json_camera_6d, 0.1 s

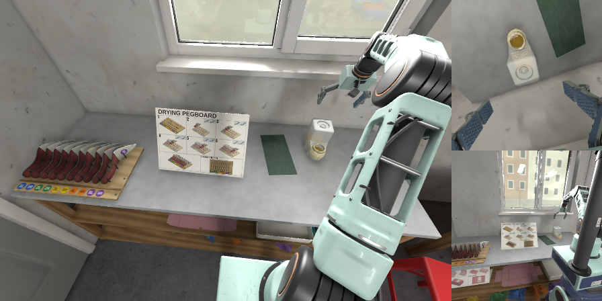R 479 -202 799, 8 37 93, -98 -14 14, 135. Base. Head 6 49. Camera 759, 0 -66 -75
{"arm": {"position": [0.479, -0.202, 0.799], "rotation": [-0.185, 0.919, -0.348, -0.980, -0.143, 0.141], "gripper": 0.135}, "base": [0.000, 0.000, 0.000], "head": [0.101, 0.852]}

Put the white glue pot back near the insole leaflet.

{"arm": {"position": [0.479, -0.200, 0.800], "rotation": [-0.185, 0.919, -0.348, -0.980, -0.144, 0.141], "gripper": 0.135}, "base": [0.000, 0.000, 0.000], "head": [0.098, 0.850]}
